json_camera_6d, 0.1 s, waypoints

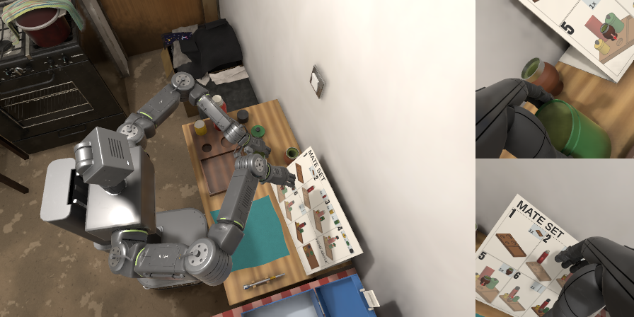R 137 76 1056, 4 45 89, 99 -14 3, 81, tips 13 -10 103, 18 89 104, 3 90 105, -11 90 102, -24 88 86. L 91 -15 1356, 4 44 90, -100 4 2, 67, tips 13 0 105, 20 -79 106, 5 -80 106, -8 -34 56, -18 -33 50. Base. Camera 1300, -4 -44 -90
{"right": {"position": [0.137, 0.076, 1.056], "rotation": [-0.137, -0.884, 0.447, 0.990, -0.140, 0.027], "gripper": 0.081, "thumb": [0.013, -0.010, 0.103], "index": [0.018, 0.089, 0.104], "middle": [0.003, 0.090, 0.105], "ring": [-0.011, 0.090, 0.102], "little": [-0.024, 0.088, 0.086]}, "left": {"position": [0.091, -0.015, 1.356], "rotation": [0.021, 0.895, -0.445, -0.999, 0.035, 0.024], "gripper": 0.067, "thumb": [0.013, 0.000, 0.105], "index": [0.020, -0.079, 0.106], "middle": [0.005, -0.080, 0.106], "ring": [-0.008, -0.034, 0.056], "little": [-0.018, -0.033, 0.050]}, "base": [0.000, 0.000, 0.000]}

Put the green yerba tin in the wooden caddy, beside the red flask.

{"right": {"position": [0.137, 0.077, 1.056], "rotation": [-0.137, -0.885, 0.446, 0.990, -0.140, 0.026], "gripper": 0.081, "thumb": [0.013, -0.010, 0.103], "index": [0.018, 0.089, 0.104], "middle": [0.003, 0.090, 0.105], "ring": [-0.011, 0.090, 0.102], "little": [-0.024, 0.088, 0.086]}, "left": {"position": [0.091, -0.013, 1.359], "rotation": [0.021, 0.895, -0.445, -0.999, 0.036, 0.025], "gripper": 0.060, "thumb": [0.013, -0.003, 0.105], "index": [0.020, -0.075, 0.106], "middle": [0.005, -0.076, 0.106], "ring": [-0.009, -0.034, 0.055], "little": [-0.018, -0.033, 0.049]}, "base": [0.000, 0.000, 0.000]}
